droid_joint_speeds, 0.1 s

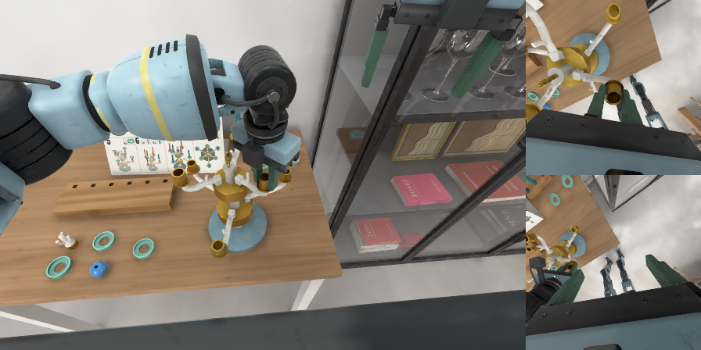R joints 139 46 -96 100 -64 104 -105, 430 -240 502, 0 -1 -100, -33 -94 1, 110. L joints 107 7 -88 89 -88 91 40, 437 -36 299, -1 -1 -100, -66 -75 1, 27. Torso joints 485. Base. Camera 133 -6 665, 65 -5 -75, -8 -100 0

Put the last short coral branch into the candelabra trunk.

[0.00, 0.00, 0.00, 0.00, 0.00, 0.00, 0.00, 0.00, -0.03, 0.00, -0.03, 0.01, -0.03, -0.03, 0.00, 1.00, 0.000, 0.000, 0.000, 0.00]
